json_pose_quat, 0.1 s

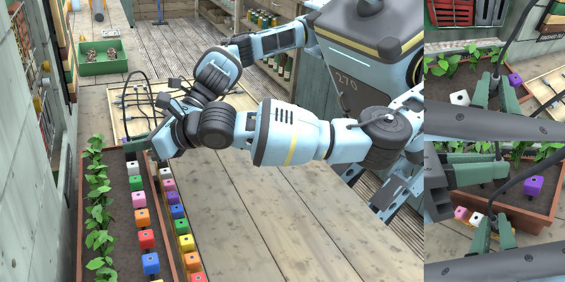R 742 89 110, 74 39 -55, 47 -88 0, 14. L 814 105 153, 70 -61 -38, -65 -76 0, 16. Base. Camera 915 810 577, -32 -79 -52, -93 38 0
{"right": {"position": [0.742, 0.089, 0.110], "rotation": [0.114, -0.854, -0.212, -0.461], "gripper": 0.014}, "left": {"position": [0.814, 0.105, 0.153], "rotation": [0.195, 0.778, -0.289, 0.523], "gripper": 0.016}, "base": [0.000, 0.000, 0.000]}

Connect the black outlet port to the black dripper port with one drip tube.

{"right": {"position": [0.743, 0.090, 0.109], "rotation": [0.114, -0.859, -0.214, -0.452], "gripper": 0.028}, "left": {"position": [0.816, 0.106, 0.153], "rotation": [0.196, 0.783, -0.293, 0.512], "gripper": 0.028}}
